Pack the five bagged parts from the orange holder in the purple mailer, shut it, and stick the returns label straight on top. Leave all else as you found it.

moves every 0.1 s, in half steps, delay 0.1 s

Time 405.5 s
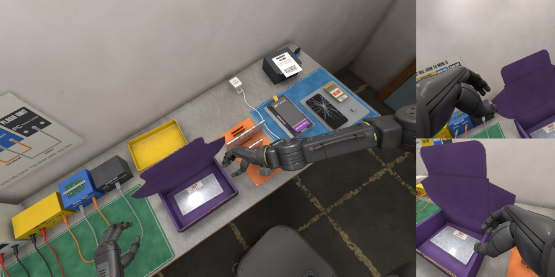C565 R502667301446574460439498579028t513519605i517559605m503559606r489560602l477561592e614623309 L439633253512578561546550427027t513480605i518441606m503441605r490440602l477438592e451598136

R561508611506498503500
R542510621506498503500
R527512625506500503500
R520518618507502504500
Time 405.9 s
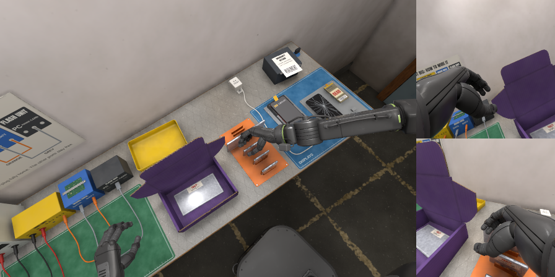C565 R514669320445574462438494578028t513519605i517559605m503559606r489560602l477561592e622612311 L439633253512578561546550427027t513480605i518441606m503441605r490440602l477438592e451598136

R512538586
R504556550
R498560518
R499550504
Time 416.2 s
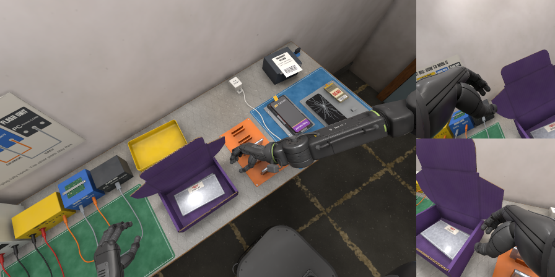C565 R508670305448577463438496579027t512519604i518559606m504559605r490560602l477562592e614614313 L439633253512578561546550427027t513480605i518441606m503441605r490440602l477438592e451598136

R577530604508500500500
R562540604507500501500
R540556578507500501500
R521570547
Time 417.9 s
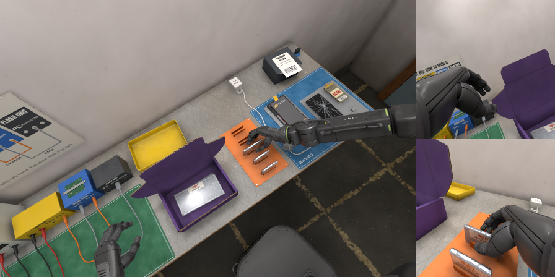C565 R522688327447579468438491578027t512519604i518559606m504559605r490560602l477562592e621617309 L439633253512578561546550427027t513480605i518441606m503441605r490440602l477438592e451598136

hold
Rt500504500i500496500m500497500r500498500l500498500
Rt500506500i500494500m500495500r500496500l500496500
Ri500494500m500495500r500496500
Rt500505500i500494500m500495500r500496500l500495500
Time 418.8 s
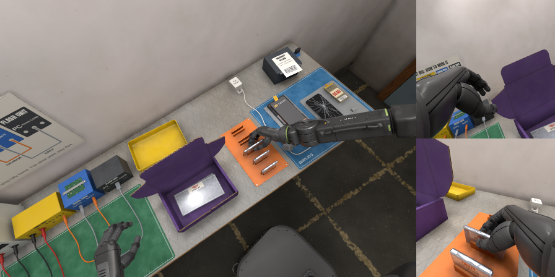C565 R522688327447579468438491578009t513528605i518549606m504551605r490553602l477553592e621617309 L439633253512578561546550427027t513480605i518441606m503441605r490440602l477438592e451598136

Rt500500499m500495500r500496500l500494499
Rm500494500r500496500l500494499
Rt500506498i500492498m500499499r500492500l500493500
Rt501515495i499488497m500497497r500492500
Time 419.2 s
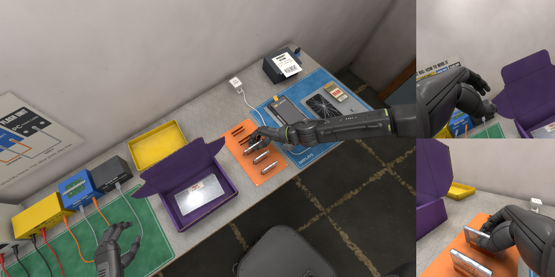C565 R522688327447579468438491578006t513528604i518548606m504546606r490548602l477546592e621617309 L439633253512578561546550427027t513480605i518441606m503441605r490440602l477438592e451598136

Rt502523492i499485495m500495496
Rt502523491i499485494r501496498l501498499
R501496499r501495498
R500482497
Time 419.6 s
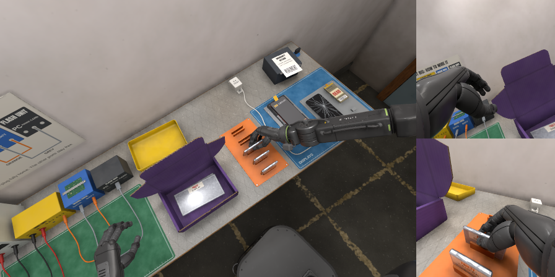C565 R522688327447579468438491578003t513530604i520546606m503545605r489543603l476542592e621617309 L439633253512578561546550427027t513480605i518441606m503441605r490440602l477438592e451598136

R501462496r501496498
R501436496i494486494m500497499r501496498
R501416496
R503404483494498497500
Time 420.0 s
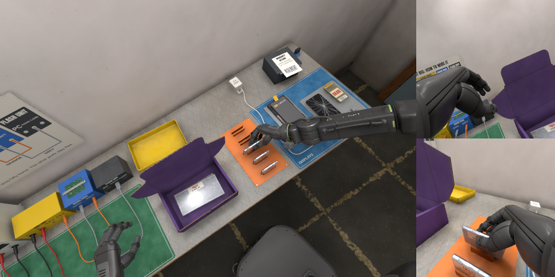C565 R522683327447579468438491578003t514529605i521545606m503544604r490543603l477541592e622613311 L439633253512578561546550427027t513480605i518441606m503441605r490440602l477438592e451598136

R503406463486498491500
R494434433478500486500e491432523
R476468412471500481500e467462524
R443494407472500483500e432494527
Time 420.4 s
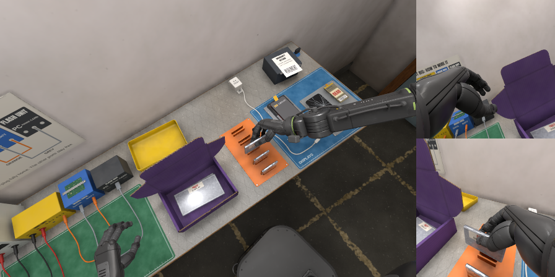C565 R521666320452578461438501579002t514531604i518547606m503545605r490542602l477540591e623599315 L439633253512578561546550427027t513480605i518441606m503441605r490440602l477438592e451598136

R415504416476498484500
R395504427479498487500
R388504434480498488500
R388504434482500490500t499522490i498484493m501497498
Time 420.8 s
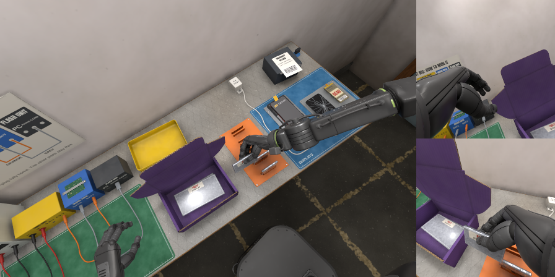C565 R509667306458576450439517577002t514531604i518547606m503545605r490542602l477540591e610600319 L439633253512578561546550427027t513480605i518441606m503441605r490440602l477438592e451598136

R388502434485500490500e370514501
R388502434485500490500e369512491
R388502436485500490500e369506483
R393504439485502490500e376508473
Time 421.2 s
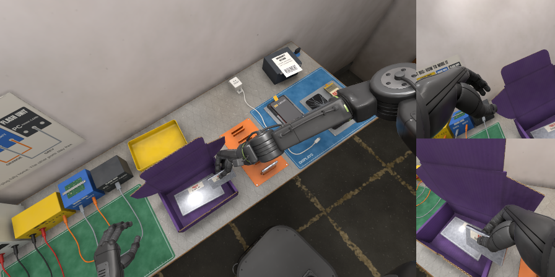C565 R488668295464573442440530574002t513532604i513547606m504545604r490541602l477540591e587604320 L439633253512578561546550427027t513480605i518441606m503441605r490440602l477438592e451598136

R402504445486502491500
R423502455489500494500
R447500468493500496500t500520491i503482493
R472500483
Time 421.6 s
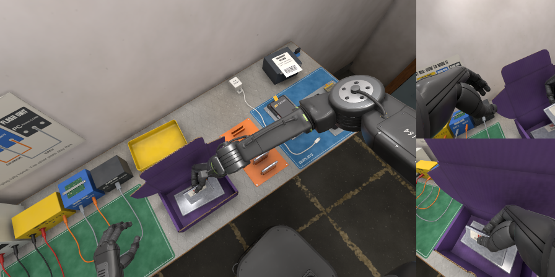C565 R470669284468569435442540571002t513532604i513547606m504545604r490541602l477540591e567605315 L439633253512578561546550427027t513480605i518441606m503441605r490440602l477438592e451598136

hold
hold
hold
hold
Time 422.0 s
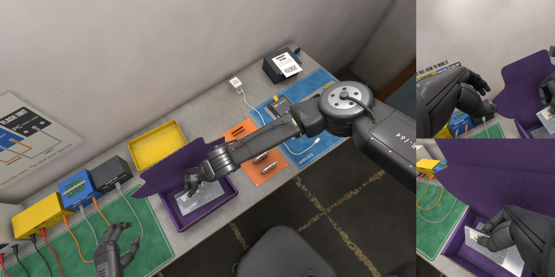C565 R466669282469569434443542571002t513531604i515547606m504545604r490542602l477540591e563605313 L439633253512578561546550427027t513480605i518441606m503441605r490440602l477438592e451598136

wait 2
R504498501
hold
Rt499521491m500497499
hold
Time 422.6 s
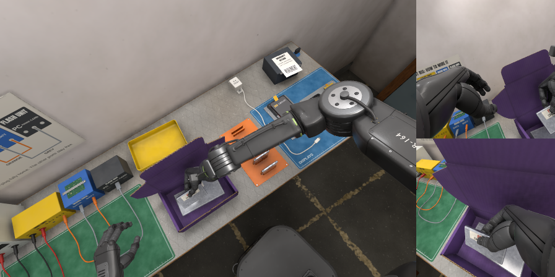C565 R466669282469569434443542571002t513531604i515547606m504545604r490542602l477540591e563605313 L439633253512578561546550427027t513480605i518441606m503441605r490440602l477438592e451598135

hold
R504512499
R504526499
R503546500
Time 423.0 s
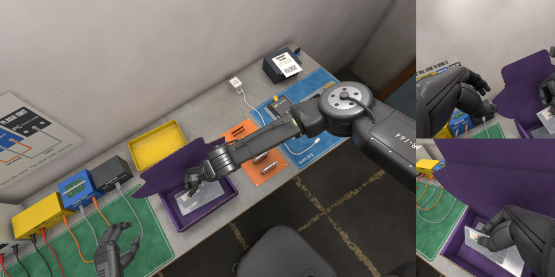C565 R466670282469569434443542571002t512531604i515547606m503545605r490542602l477540591e563606313 L439633253512578561546550427027t513480605i518441606m503441605r490440602l477438592e451598136

R503560500e490528484
R503562500
R503552500
R503540500
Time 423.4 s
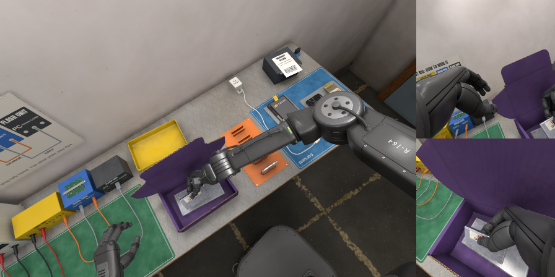C565 R466680282469569434443542570002t512531604i515547606m503545605r490542602l477540591e562611311 L439633253512578561546550427027t513480605i518441606m503441605r490440602l477438592e451598136

R504528499
R504516499
R503506500
hold
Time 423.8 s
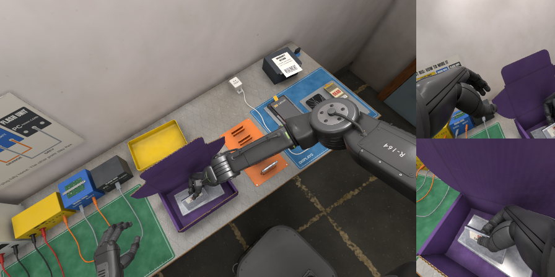C565 R466685282469569434443542571002t512531604i515547606m503545605r490542602l477540591e561614309 L439633253512578561546550427027t513480605i518441606m503441605r490440602l477438592e451598135

hold
hold
Rt499511497i501490497m500499500r500498499
Rt499500500i500499500m500499500r500499500
Rt500499500i500501500m500501500r500501500l500501500
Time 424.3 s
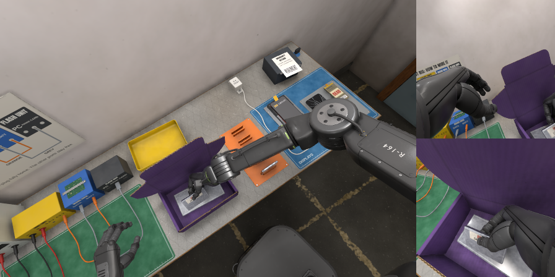C565 R466685283469569434443542571004t512530605i516547607m503546605r489542602l477540591e561614309 L439633253512578561546550427027t513480605i518441606m503441605r490440602l477438592e451598135

Ri499502500m500502500r500502500l500502500
Rt500499499i499503499m500503499r500503500l500503500
Rt500498500m500503500r500503500l500504500
Rt500492500i500509499m500508500r500510500l499513501
